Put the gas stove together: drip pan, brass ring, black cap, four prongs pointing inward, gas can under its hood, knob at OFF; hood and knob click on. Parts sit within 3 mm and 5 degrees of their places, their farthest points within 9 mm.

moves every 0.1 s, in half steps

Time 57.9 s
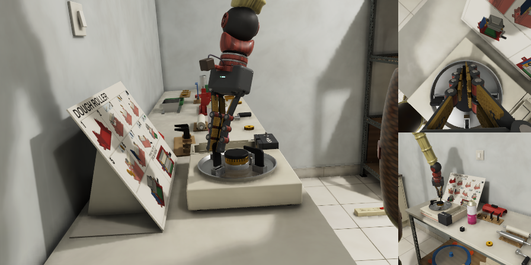C516 R507558433474593475430500572005e571401436

R505506504502502501500
R503512502
R503516500
R502514501
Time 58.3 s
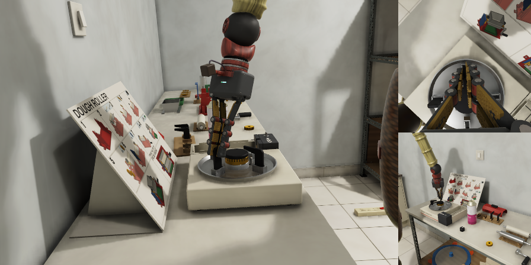C516 R507562434474594476431499572005e570403436

R502512501
R503510502
R504506501
hold
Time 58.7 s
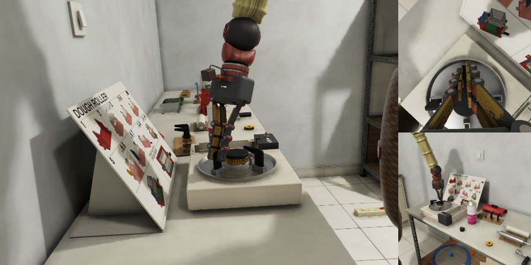C516 R507564434474593476431499572005e569405436

hold
hold
R503500500500500500514
hold
hold
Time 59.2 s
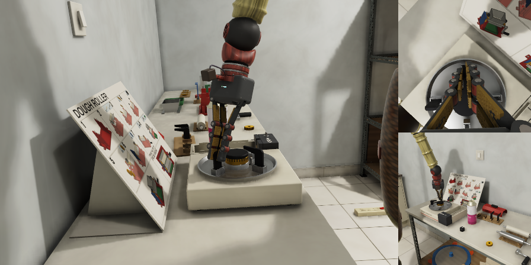C516 R507564434474594476431499572005e569405436

hold
hold
hold
hold
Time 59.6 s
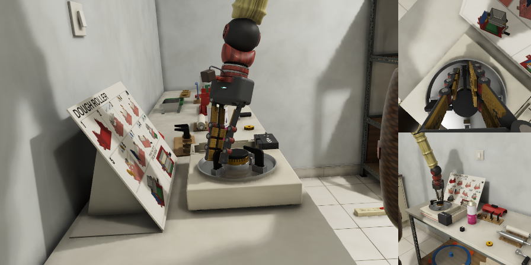C516 R507564434474594476431499572020e569406436

hold
hold
hold
R503478502
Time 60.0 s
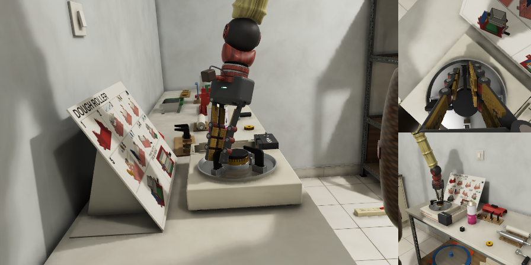C516 R507564434474594476431499572020e569406436

R503458502
R502440504499502502500
R501438511497504500503
R493452545496508505500
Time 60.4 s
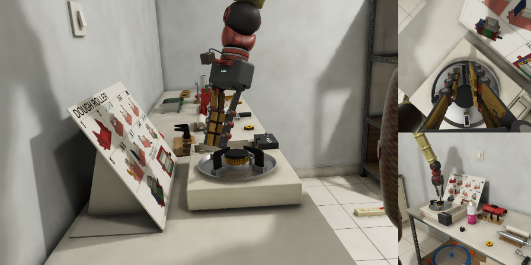C516 R507553435473593476432499573020e574398436

R486474580494514508500
R483490603491518511500
R481494612493518512500
R483496611495518514500
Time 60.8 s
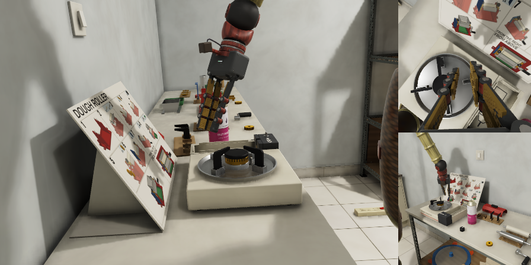C516 R504550452465590475440498580023e578399447

R481496609495518514500
R481496609495518514500
R483498611496518512500
R483498611496518512500
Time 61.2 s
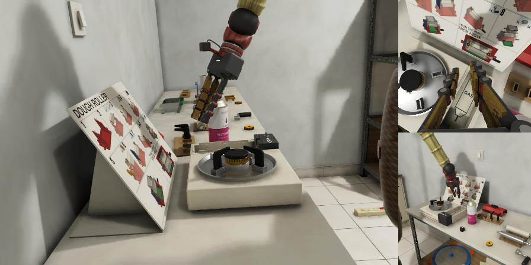C516 R499550479452585477452497588023e580405460

R480496611496520512500
R480496611493520512500
R481496609495518514500
R481496609496518512500
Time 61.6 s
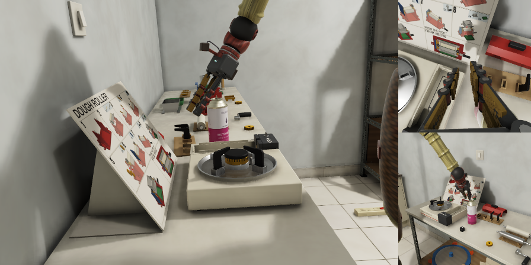C516 R495550501443580479463498593023e581413472

R481496609496520512500
R481498609495520514500
R481504606495520514500
R480518604496520515500
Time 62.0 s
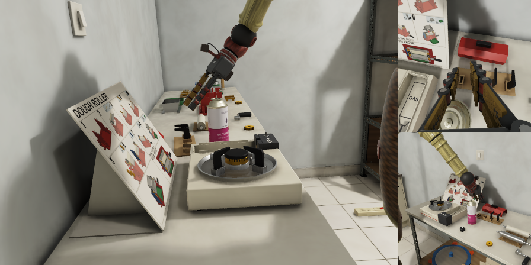C516 R491551528433572485478500598023e582423484

R481532596496520515500
R488552571497520513500
R492562547501518511500
R497554523501512508500
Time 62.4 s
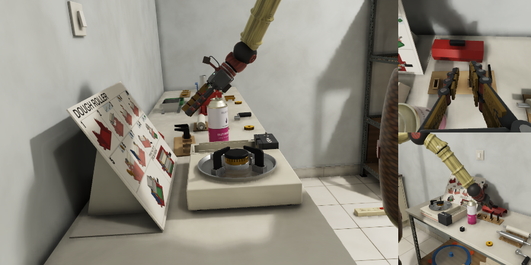C516 R488559544425566491489502599023e582438493

R498536509
R499516502502504501500
hold
hold
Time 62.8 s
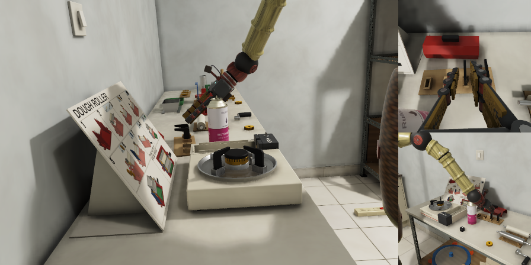C516 R488567547423564494494501600023e582443494

hold
R501498496
hold
R499496494
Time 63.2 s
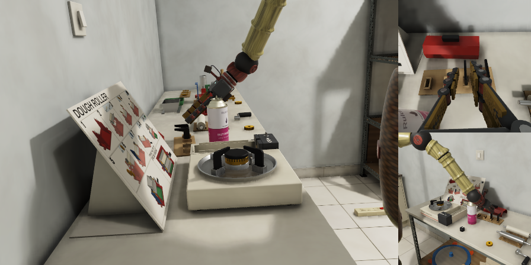C516 R488567547423564495494501600023e581443494

R499496492
hold
hold
hold
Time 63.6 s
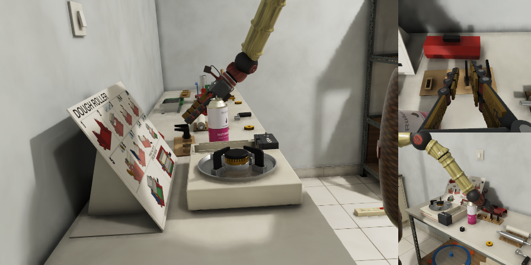C516 R487567546423564495494501600023e581443494

R497508500
R493520502
R494526501
R497524500502498501500
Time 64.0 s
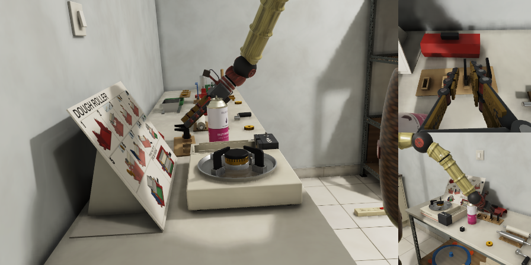C516 R486571547424564495494501600023e580447495

R498522499
R502522497
R501518498
R501516498
